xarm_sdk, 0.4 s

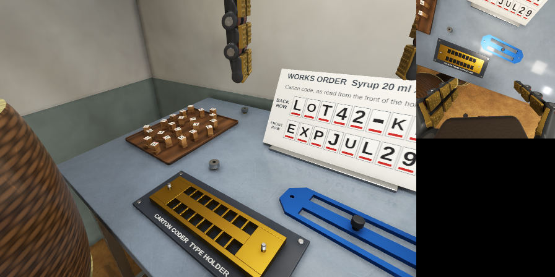R 219 -473 304, 0 0 -100, -1 -100 0, 132. Base. Camera -24 -451 370, 81 33 -49, 32 -94 -9
arm.set_servo_cartesian([219.2, -472.8, 303.9, -179.8, 0.2, -0.4])
arm.set_gripper_position(850)
base.move(0.0, 0.0, 0.0)

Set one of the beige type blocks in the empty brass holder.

arm.set_servo_cartesian([285.5, -426.3, 268.3, -180.1, 0.2, -8.9])
arm.set_gripper_position(536)
base.move(0.1, 0.0, 0.0)
